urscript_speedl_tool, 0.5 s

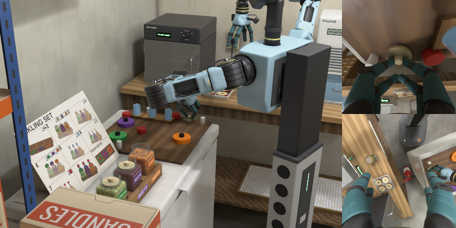R 322 548 2116, 0 100 0, -68 0 -73, 112, tips 19 -66 131, 19 66 131, -19 66 131, -19 -66 131. L 94 853 1998, 23 90 38, -86 0 51, 13, tips 18 14 130, 19 -16 130, -19 -7 129, -19 5 128. Base. Camera 905, 0 40 92, 100 0 0

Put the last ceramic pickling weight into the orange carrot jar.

speedl(in_tool([0.001, 0.001, 0.000, 0.00, 0.00, 0.00]), a=5) # right
rq_move(0) # right
set_thumb([0.000, 0.000, 0.000]) # right
set_index([0.000, 0.000, 0.000]) # right
set_middle([0.000, 0.000, 0.000]) # right
set_ring([0.000, 0.000, 0.000]) # right
speedl(in_tool([0.158, -0.039, -0.196, 0.00, 0.00, 0.00]), a=5) # left
rq_move(255) # left
set_thumb([0.000, 0.003, 0.001]) # left
set_index([0.000, -0.007, 0.003]) # left
set_middle([0.000, -0.009, 0.004]) # left
set_ring([0.000, 0.007, 0.003]) # left
set_base([0.000, 0.000, 0.000])
